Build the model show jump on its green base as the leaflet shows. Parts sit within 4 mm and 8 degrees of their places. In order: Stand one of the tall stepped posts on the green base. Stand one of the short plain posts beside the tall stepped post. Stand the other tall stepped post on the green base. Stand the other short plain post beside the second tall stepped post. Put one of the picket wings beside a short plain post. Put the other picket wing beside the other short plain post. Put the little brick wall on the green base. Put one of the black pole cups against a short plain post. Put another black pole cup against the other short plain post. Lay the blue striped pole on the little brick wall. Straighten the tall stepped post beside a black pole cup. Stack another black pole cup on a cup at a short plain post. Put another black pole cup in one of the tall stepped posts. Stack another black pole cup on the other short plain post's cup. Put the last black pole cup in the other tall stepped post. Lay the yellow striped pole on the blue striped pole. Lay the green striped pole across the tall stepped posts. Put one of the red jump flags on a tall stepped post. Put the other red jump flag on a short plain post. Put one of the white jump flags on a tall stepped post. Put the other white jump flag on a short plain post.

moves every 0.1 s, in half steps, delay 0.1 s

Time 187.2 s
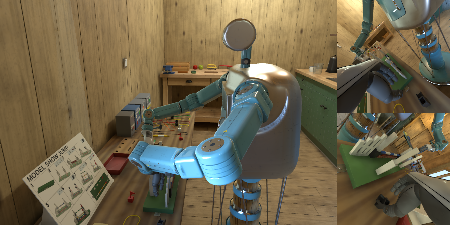C518 R468666570475597494520499402040t515520625i521574625m504575625e538602611 L490645458500600500476500403026t516473624i522433626m504433625e531578389

Rt501506499i500496500m500498500
Rt500503500i501497500m500496500
R497508498500498500500t500503500i500498500m500498500
R494520498500496500500t499500500m500498500
R490532497500496500500m500499500
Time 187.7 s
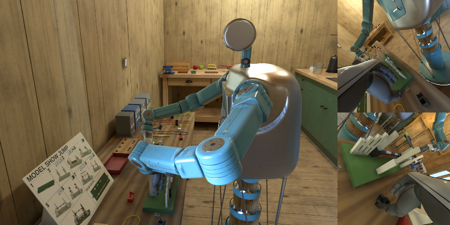C518 R467668570475597494522500402032t515524624i521570625m504572625e537602610 L490645458500600500476500403026t516473624i522433626m504433625e531578389

R490536497
R491532498
R494524498
R496512499
hold
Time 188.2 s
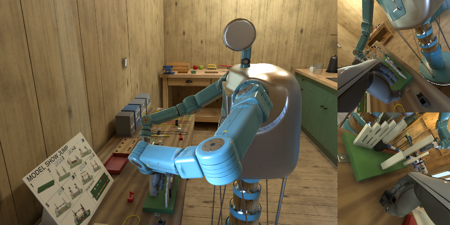C518 R465675569475597494523500403032t515523624i521570625m504571625e534604603 L490645458500600500476500403026t516473624i522433626m504433625e531578389

R500500500
hold
Rt500502500i500497500m500497500
Rt500504500i500495500m500495500
Rm500495500
Rt500504500i500495500m500495500
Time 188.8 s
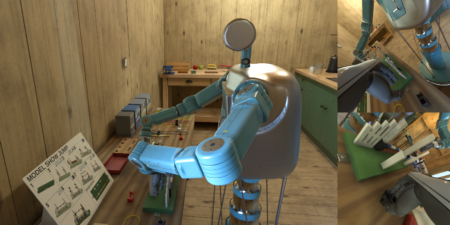C518 R465675569475597494523500403026t515526624i521567625m504567625e534604602 L490645458500600500476500403026t516473624i522433626m504433625e531578389

Rt500504500i501495500m500495500
Rt500504500i501495500m500495500
Rt500499500i500499500m500495500
Rt501506499i499497499m500499499
Rt501513496i499493497m500498498
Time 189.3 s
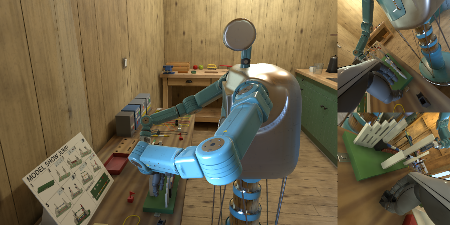C518 R465675569475597494523500403020t515527625i521562626m504562626e534604603 L490645458500600500476500403026t516473624i522433626m504433625e531578389

Rt502519494i500490496m500496497
R500498500t501517495
R500488500i500489497m500494498
R500478500
R500466500
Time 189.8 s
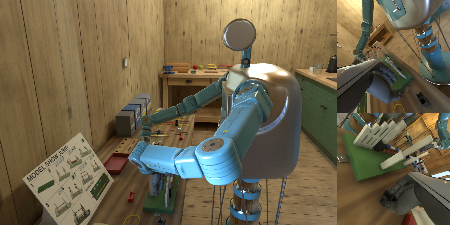C518 R465674569475596494523500403017t515530624i522562625m504562625e534604603 L490645458500600500476500403026t516473624i522433626m504433625e531578389

R499460502
R499464502
R500474500
R501486498
hold
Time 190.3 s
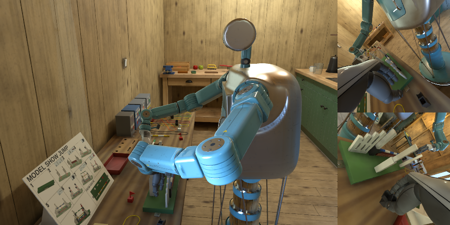C518 R465665569474596494523500403017t515530624i522562625m504562625e535602608 L490645458500600500476500403026t516473624i522433626m504433625e531578389

hold
hold
R500484493500496500500e494488505
R503466480500490500500
R505452456500480500500
R510450433500470497500
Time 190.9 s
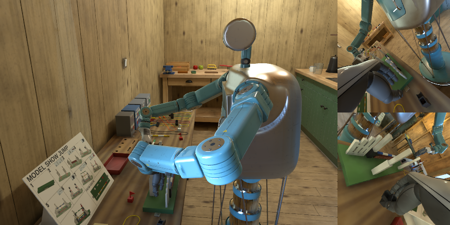C518 R466661567475596493528500404017t515530624i522562625m504562625e534600609 L490644458500600500476500403026t516473624i522433626m504433625e531578389

R512450417500464497500
R514454411501460498500
R517458410501460498500
R520458410498462499500
R525460409498462499500
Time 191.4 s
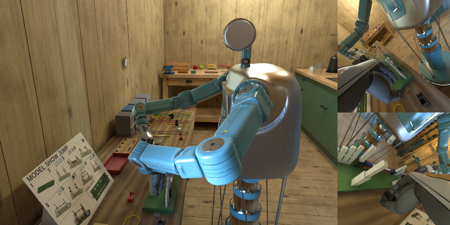C518 R469648544480597485558500419017t515530624i522562625m504562625e526596599 L490645458500600500476500403026t516473624i522433626m504433625e531578389

R531458411501460498500
R538458416501460498500e473478450
R545460419501462498500e477480453
R552460424500462500500e483484455
R558458426500462500500
